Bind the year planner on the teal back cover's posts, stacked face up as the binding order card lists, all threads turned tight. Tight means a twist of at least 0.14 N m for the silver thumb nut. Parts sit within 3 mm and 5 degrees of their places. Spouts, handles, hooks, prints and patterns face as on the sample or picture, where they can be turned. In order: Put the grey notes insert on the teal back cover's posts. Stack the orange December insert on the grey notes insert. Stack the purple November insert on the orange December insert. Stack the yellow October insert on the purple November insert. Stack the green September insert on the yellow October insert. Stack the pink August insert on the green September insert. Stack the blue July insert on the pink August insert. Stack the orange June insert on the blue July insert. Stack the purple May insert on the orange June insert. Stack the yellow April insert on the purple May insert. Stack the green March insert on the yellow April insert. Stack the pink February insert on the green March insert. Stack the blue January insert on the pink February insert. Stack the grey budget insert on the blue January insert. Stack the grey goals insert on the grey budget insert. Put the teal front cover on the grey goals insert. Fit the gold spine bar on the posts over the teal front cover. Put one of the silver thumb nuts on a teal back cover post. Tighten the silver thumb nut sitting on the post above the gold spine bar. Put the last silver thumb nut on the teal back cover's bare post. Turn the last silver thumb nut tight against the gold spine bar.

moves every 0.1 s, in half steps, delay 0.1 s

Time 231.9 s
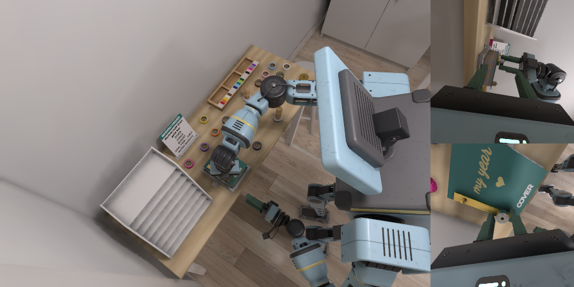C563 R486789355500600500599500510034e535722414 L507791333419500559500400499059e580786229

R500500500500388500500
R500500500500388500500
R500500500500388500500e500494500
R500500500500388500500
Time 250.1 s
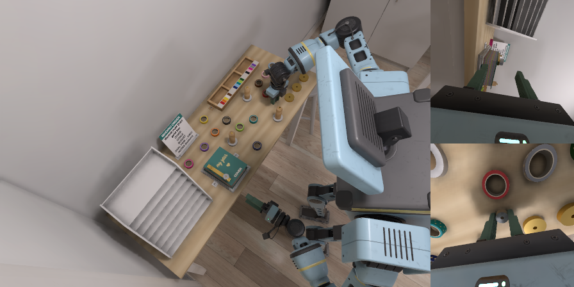C563 R549806462500600500573500569025e617720481 L507791333419500559500400499059e580785229

R495432493500478500500
R490420490500456500500
R486416486501436498500
R479420476501426498500
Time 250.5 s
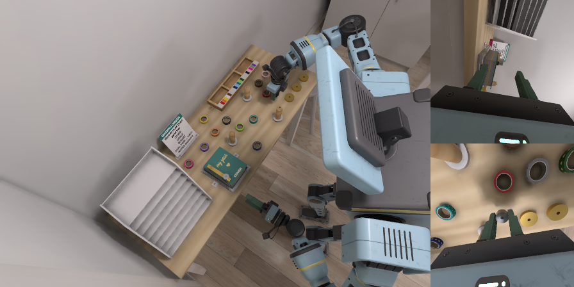C563 R548796461500600500564500577025e619718481 L507791333419500559500400499059e580785229

R469428465500424500500
R457444454498424499500e447484499 Le500502500
R449458442498424499500e427480496
R444474438500424500500
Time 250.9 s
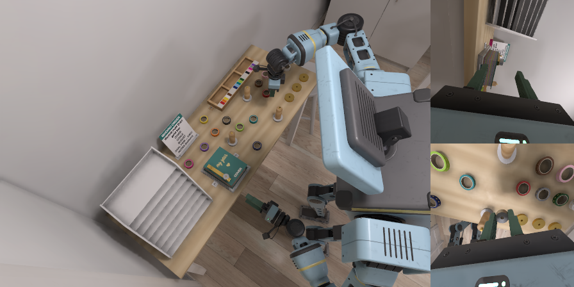C563 R541778453500600500507500600025e613716481 L507791333419500559500400499059e580785229

R442490434500426500500
R441498433500426500500
R441502433500424500500
R441502433499424502500e418492471
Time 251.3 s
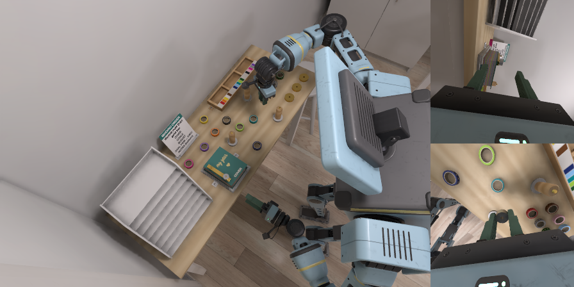C563 R529774439500600500453500588025e595713478 L507791333419500559500400499059e580786229

R441504433499426502500e418492466
R441502433500426500500e418496461
R441502433500424500500e424498458
R439500435499424502500e427498453
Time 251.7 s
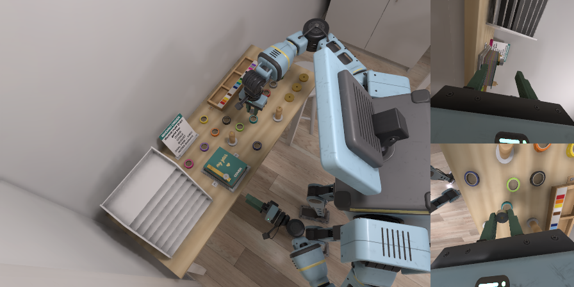C563 R516775425500600500413500549025e577712471 L507791333419500559500400499059e580787229

R442502434500424500500e430500450
R442504434500424500500e431504446
R441502433500424500500e435502441
R441502433499426502500
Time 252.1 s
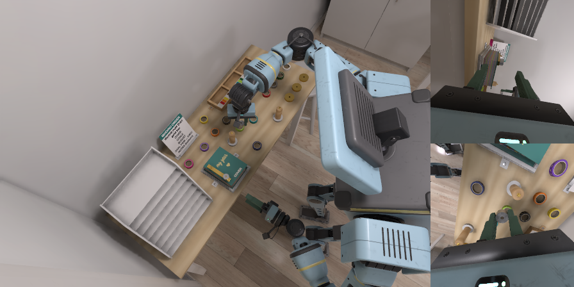C563 R505775412501600500400501501025e561712460 L507791333419500559500400499059e580786229

R441504433499426502500
R441508436500424500500
R441512436500424500500
R442520434500424500500
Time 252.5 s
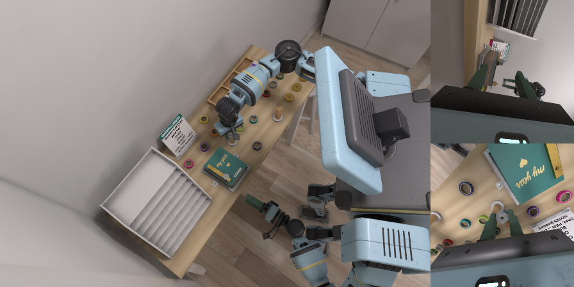C563 R490776396501600500418500442025e549714446 L507791333419500559500400499059e580786229

R444524438500426503500
R452526445500436503500
R459526455500448500500
R470522467500470500500
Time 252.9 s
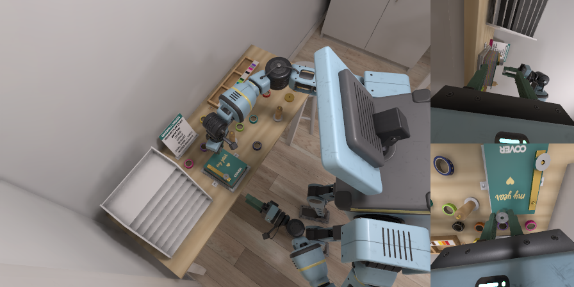C563 R479781383500600500459500409025e539718429 L507791333419500559500400499059e580786229

R480516477
R490510490
R497508498
hold
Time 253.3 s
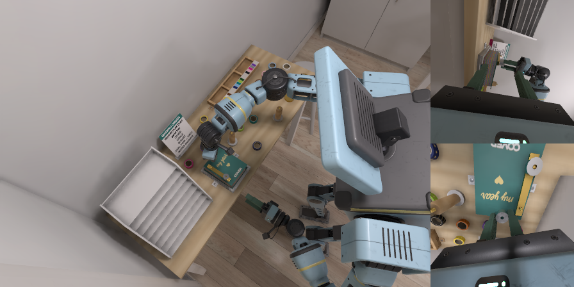C563 R474785377500600500471500404025e537721421 L507791333419500559500400499059e580786229

R500502500
hold
hold
hold
R496500489
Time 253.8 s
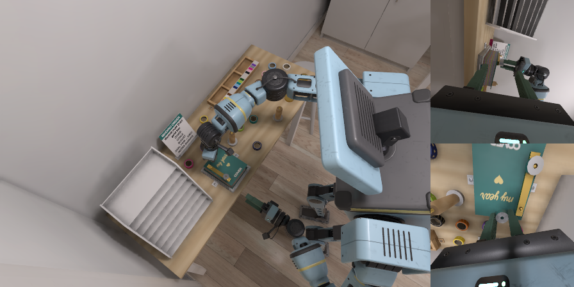C563 R474785377500600500471500404025e537721421 L507791333419500559500400499059e580786229

R491500475
R487500462
R483500456
R486504463
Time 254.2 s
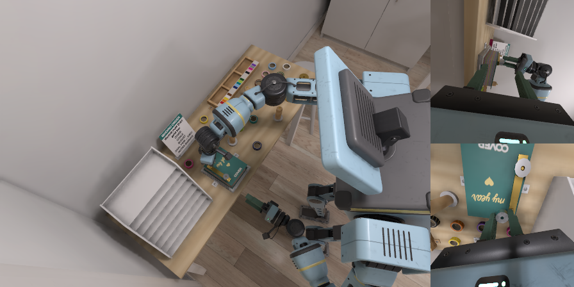C563 R472785371500600500471500404025e535721416 L507791333419500559500400499059e580786229

R490508477
R495510491
R500512497
R500512500
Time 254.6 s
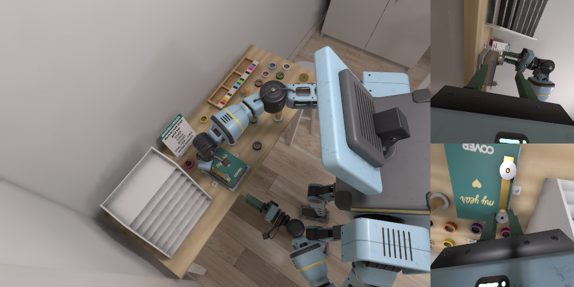C563 R470787367500600500471500404025e534723408 L507791333419500559500400499059e580786229

R500516500
hold
R500504500
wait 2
R500504500502544501500
